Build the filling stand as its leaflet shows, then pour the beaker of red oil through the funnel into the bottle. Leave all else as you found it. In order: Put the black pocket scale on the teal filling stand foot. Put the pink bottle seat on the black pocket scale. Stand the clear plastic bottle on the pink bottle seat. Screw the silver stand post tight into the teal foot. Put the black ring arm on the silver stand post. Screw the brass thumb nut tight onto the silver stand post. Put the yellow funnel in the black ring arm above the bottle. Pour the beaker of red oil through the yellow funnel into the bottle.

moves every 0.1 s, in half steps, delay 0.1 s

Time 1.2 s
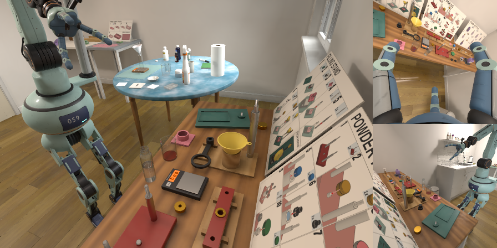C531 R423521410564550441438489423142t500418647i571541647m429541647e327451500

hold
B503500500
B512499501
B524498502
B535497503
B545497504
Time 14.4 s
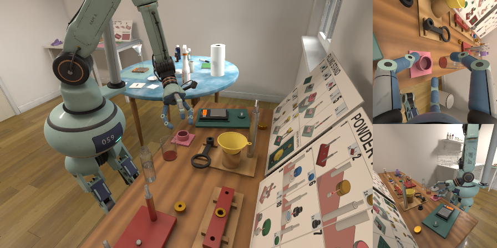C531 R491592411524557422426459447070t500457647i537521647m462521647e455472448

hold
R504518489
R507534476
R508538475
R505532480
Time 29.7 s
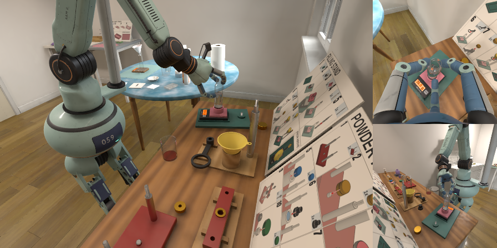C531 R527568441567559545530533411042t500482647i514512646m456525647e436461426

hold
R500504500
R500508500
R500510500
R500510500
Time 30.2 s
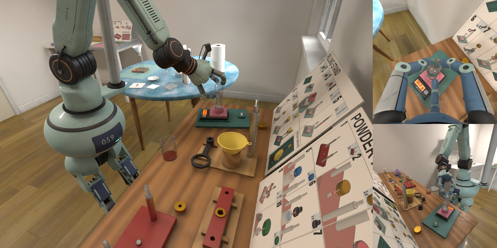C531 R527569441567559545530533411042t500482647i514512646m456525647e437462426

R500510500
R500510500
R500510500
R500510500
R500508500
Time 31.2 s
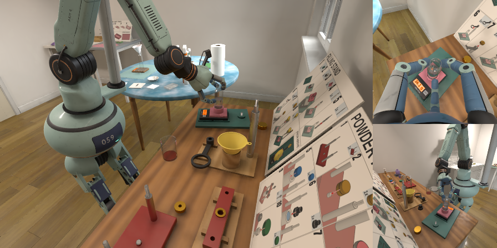C531 R528574441567559545530533411042t500482647i514512646m456525647e441464424

R500500500
hold
hold
hold
hold
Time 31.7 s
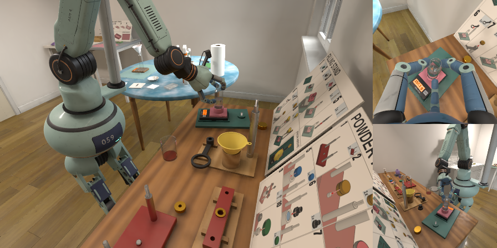C531 R528574441567559545530533411042t500482647i514512646m456525647e441464424

hold
Rt500489500i507504500
Rt500493498i506503499
Rt500493497
Rt500490499i507503500
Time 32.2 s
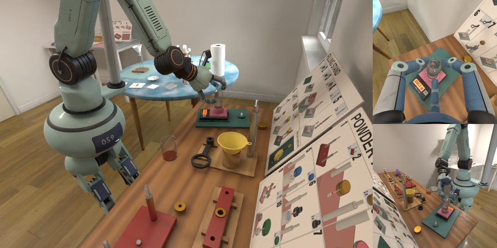C531 R528575441567559545530533411049t500476647i518514646m456525647e441464424

Rt500486501i510504501
Rt500488502i511504501
Ri510504501
hold
Ri504501500
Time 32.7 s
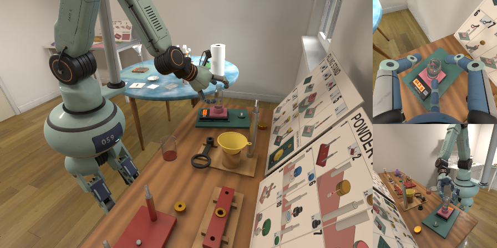C531 R528574441567559545530533411067t500461647i530519646m456525647e441464424

Ri502500500
hold
hold
R483478490t500505500i496497500m510494500
R467456480498498499500
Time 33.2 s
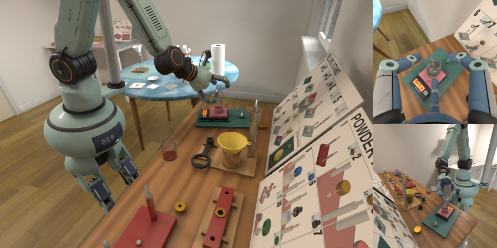C531 R528574441567559545530533411070t500461647i534520646m456525647e441464424

R472446476493490500500t500505500i496498500m510494500
R488444474485478502500t500502500i499500500m507496500
R508448463477466503500t500507498i492496498m507496498
R521450450470456503500t500502500i498499500m504497500
R529458436466448505500t500505499i495497499m506496498
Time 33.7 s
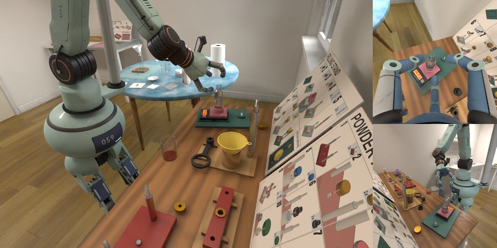C531 R523561434560564548544524413052t500467646i529517646m469518647e429459425

R532464428464444506500t500511497i487492495m515491495
R534470425462442505500t500499501i501500501m501500501
R534476420463442503500m497502502
R533482422463444503500i508505503
R535484423462444505500t500497500
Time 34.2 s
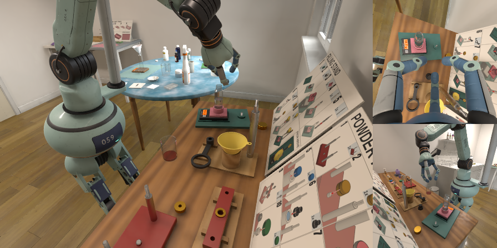C531 R531552414531583547582501443040t500471646i524513646m476514646e440465419

R536488424462444505500
R536496424463444503500
R535502426463442503500
R535506426463442503500
R532516435466448503500
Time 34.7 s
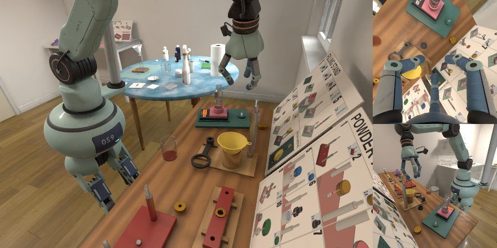C531 R539549391508597525600494494047t500468646i527516647m473516647e457481412

R527526444468452502500
R518532462473462502500
R511532481480470502500
R505520496490484501500
R502508501496494500500
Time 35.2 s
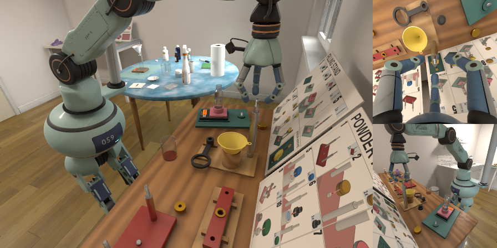C531 R545555377499600501594500534047t500468646i527516647m473516647e466492411

R502502501
hold
R500504500
R500520500
R500538500503500499500
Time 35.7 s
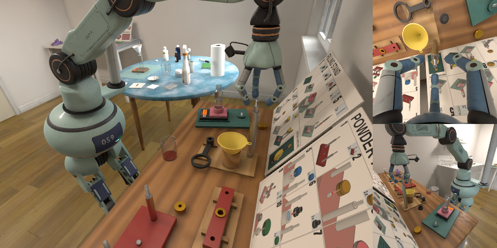C531 R545557377499600499593501537047t500468646i527516647m473516647e466492411

R500542500
R500538500
R500536500
R500532500
R500520500
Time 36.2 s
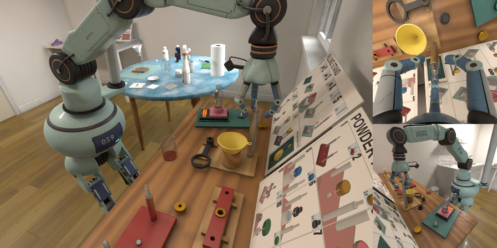C531 R545567377500600500593500537047t500468646i527516647m473516647e466493411

hold
hold
hold
Rt500511500i490494500m510494500
hold
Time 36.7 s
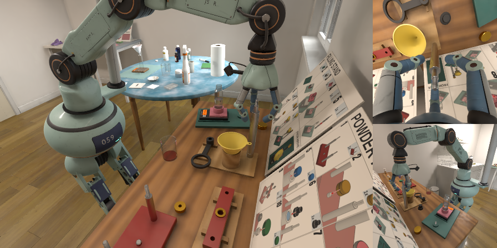C531 R545570377500600500593500537047t500468646i527516647m473516647e467494411

Rt500512500i489494500m511494500
Rt500504500i497498499m503499499
Rt500506498i492495496m509495496
Rt500504500i496497500m505497500
Ri498499501m503498501
